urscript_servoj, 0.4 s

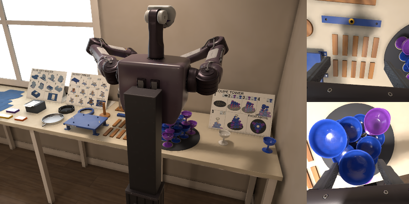R joints 111 6 -115 108 -67 1 20, 422 12 251, 20 -4 -98, -17 -99 0, 80. L joints 115 49 -131 86 -70 18 124, 532 355 265, 0 0 -100, 0 -100 0, 110. Torso joints 916. Base. Camera -888 -314 877, 86 30 -41, 33 -94 -1
servoj([1.9314, 0.1022, -2.0057, 1.8826, -1.1616, 0.0238, 0.3493]) # right
rq_move(71) # right
servoj([2.0126, 0.8608, -2.2787, 1.4948, -1.2275, 0.3057, 2.1570]) # left
rq_move(0) # left
set_torso([0.916])
set_base([0.000, 0.000, 0.0000])

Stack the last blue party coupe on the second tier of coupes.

servoj([2.0396, 0.2521, -1.9696, 1.9999, -1.2105, 0.0921, 0.3391]) # right
rq_move(33) # right
servoj([2.0110, 0.8584, -2.2780, 1.4950, -1.2268, 0.3048, 2.1599]) # left
